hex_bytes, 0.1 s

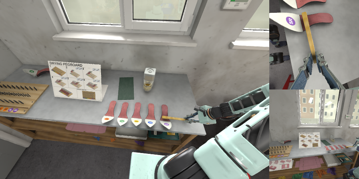R 369 719 349, -32 91 26, 12 -23 96, 13. Base. Head 6 49. Camera 758, 0 75 66, 100 0 0

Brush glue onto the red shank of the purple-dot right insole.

800800800800800800EEB800800800800800
